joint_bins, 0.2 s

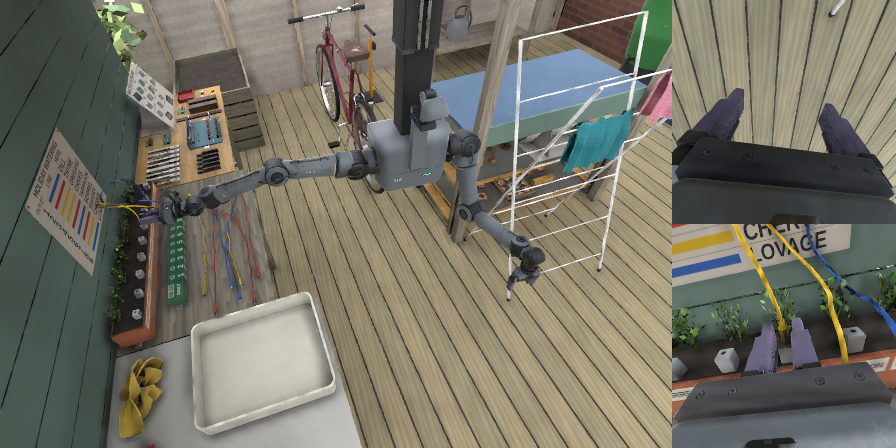R joints -5 105 -78 31 0 -15 -7, 91 -1144 928, 6 -100 -2, -100 -6 0, 22. L joints 14 4 20 84 -8 -99 -12, 495 392 442, 0 0 -100, 0 100 0, 94. Torso joints 102. Base. Camera 1296 -500 1976, -67 7 -74, 20 98 -9

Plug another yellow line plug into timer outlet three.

134 149 118 164 128 113 133 59 128 128 128 128 128 128 128 255 128 128 128 128
